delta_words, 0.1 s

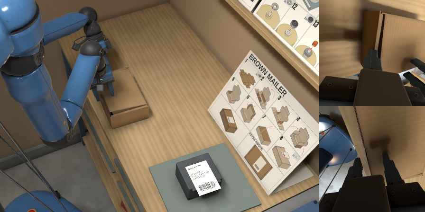R -201 1158 1075, 9 99 4, 92 -10 38, 46. L -204 1173 1232, 29 87 -39, 27 -47 -84, 0. Base. Camera 1255, 0 75 66, 100 -1 0

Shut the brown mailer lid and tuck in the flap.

R left 3 down 12 tipaway 0 close 1 L left 1 down 4 tipaway 0 open 1 B500500500
